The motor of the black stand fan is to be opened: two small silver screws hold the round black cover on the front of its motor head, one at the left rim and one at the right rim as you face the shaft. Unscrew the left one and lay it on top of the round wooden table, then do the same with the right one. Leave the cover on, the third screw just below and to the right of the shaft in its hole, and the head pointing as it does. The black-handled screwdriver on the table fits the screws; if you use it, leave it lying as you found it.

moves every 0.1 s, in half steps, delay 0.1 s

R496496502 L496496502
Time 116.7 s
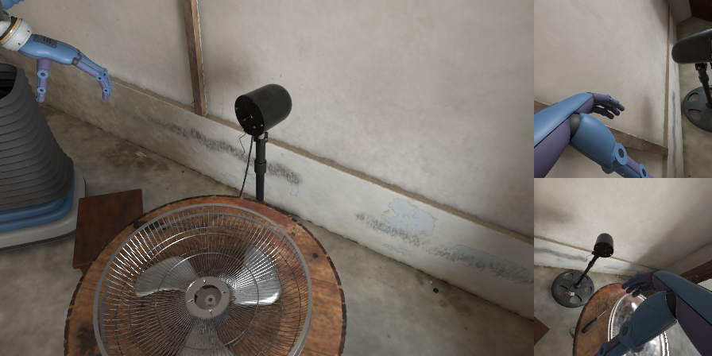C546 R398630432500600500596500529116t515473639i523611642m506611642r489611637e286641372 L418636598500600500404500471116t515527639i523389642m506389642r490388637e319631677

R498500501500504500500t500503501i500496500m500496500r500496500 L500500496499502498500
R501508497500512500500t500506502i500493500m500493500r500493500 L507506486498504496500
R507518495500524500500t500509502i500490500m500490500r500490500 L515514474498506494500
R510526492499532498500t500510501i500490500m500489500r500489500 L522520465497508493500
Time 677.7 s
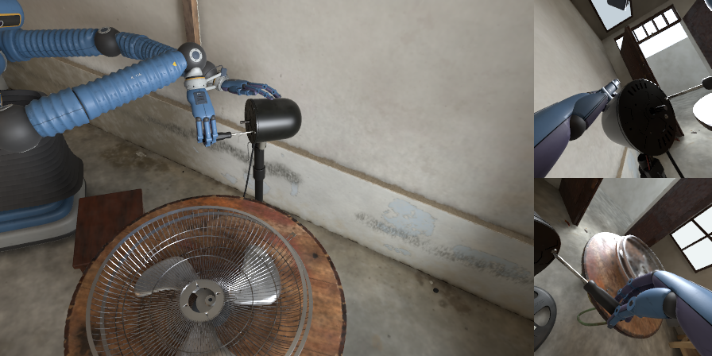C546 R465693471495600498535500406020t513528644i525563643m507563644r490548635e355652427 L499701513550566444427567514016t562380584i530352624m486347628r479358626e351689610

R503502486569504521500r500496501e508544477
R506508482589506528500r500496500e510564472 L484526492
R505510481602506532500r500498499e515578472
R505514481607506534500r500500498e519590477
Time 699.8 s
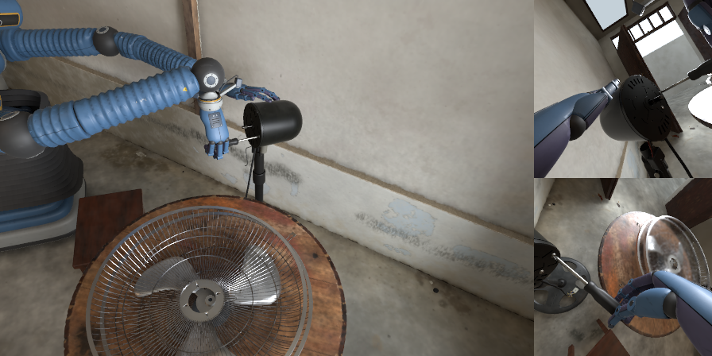C546 R472691461477590536537543418020t513528644i524563644m506564644r489546636e358657428 L498704511550568447427567517022t562380584i531345617m485341624r478352622e351688609

R502494510481498491500
R503498507483498490500
R502500506488498492500
hold
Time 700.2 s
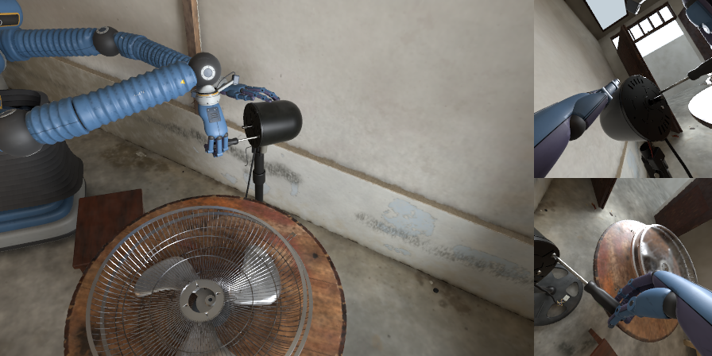C546 R472691461481595524540530414020t513528644i524563644m506564644r489546636e357655427 L498704511550568447427566517022t562380584i531345617m485341624r478352622e351688609

hold
hold
hold
R503496507492500497500
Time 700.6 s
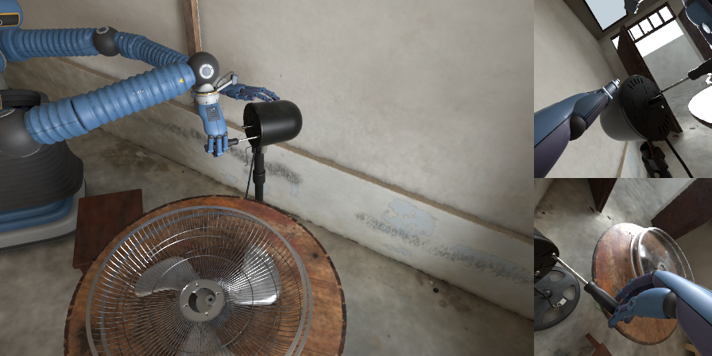C546 R472691461482596522541528413020t513528644i524563644m506564644r489546636e357655427 L498704511550568447427567517022t562380584i531345617m485341624r478352622e351688609

R503496512484500493500
R503496512481498491500
R504500509483498490500
R505498507489498494500
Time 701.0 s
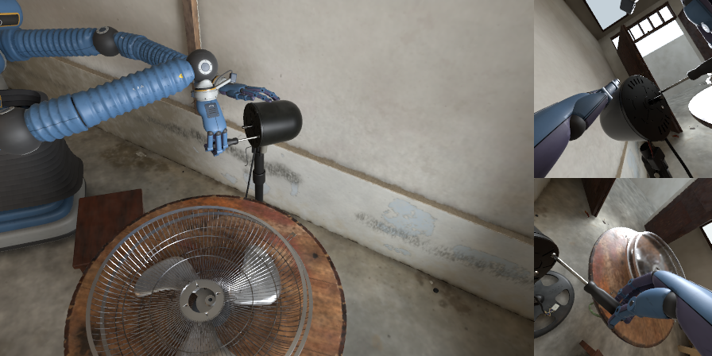C546 R472691461486598513542518411020t513528644i524563644m506564644r489546636e356654428 L498704511550568447427567517022t562380584i531345617m485341624r478352622e351688608

hold
hold
hold
hold
